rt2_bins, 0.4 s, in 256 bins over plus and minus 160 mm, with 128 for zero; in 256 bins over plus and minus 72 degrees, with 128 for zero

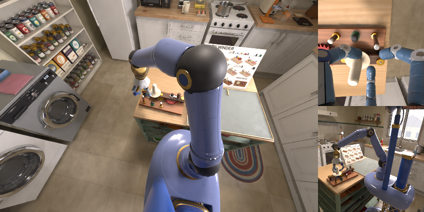R 393 330 164, 3 2 -100, 58 82 3, 34, tips 0 -26 133, 22 13 133, -22 12 132. Base. Camera 6 163 713, 49 9 -87, 18 -98 0

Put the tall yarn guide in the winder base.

0 101 75 173 127 130 128 101 128 111 138 144 137 139 112 137 139 128 128 128
